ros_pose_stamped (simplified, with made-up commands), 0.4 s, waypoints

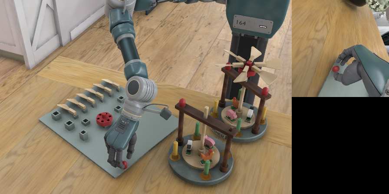R 661 -217 40, 0 0 -100, 97 -24 0, 27, tips 15 26 124, 24 68 125, 6 68 125, -10 40 66, -21 39 59. Base. Camera 1322 143 869, -72 -32 -62, -40 92 0
pose: {position: {x: 0.6605, y: -0.2170, z: 0.0400}, orientation: {x: -0.788, y: -0.616, z: 0.002, w: 0.001}}
gripper: {position: 0.0266}
thumb: {thumb_x: 0.0149, thumb_y: 0.0263, thumb_z: 0.1243}
index: {index_x: 0.0241, index_y: 0.0679, index_z: 0.1251}
middle: {middle_x: 0.0058, middle_y: 0.0679, middle_z: 0.1251}
ring: {ring_x: -0.0102, ring_y: 0.0400, ring_z: 0.0660}
little: {little_x: -0.0211, little_y: 0.0391, little_z: 0.0595}
base: {forward: 0.0000, left: 0.0000, turn_left: 0.000}

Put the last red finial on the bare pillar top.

pose: {position: {x: 0.6604, y: -0.2172, z: 0.0265}, orientation: {x: -0.788, y: -0.616, z: -0.003, w: 0.000}}
gripper: {position: 0.0127}
thumb: {thumb_x: 0.0149, thumb_y: 0.0334, thumb_z: 0.1243}
index: {index_x: 0.0241, index_y: 0.0611, index_z: 0.1252}
middle: {middle_x: 0.0058, middle_y: 0.0594, middle_z: 0.1252}
ring: {ring_x: -0.0103, ring_y: 0.0400, ring_z: 0.0660}
little: {little_x: -0.0216, little_y: 0.0388, little_z: 0.0597}
base: {forward: 0.0000, left: -0.0001, turn_left: 0.000}
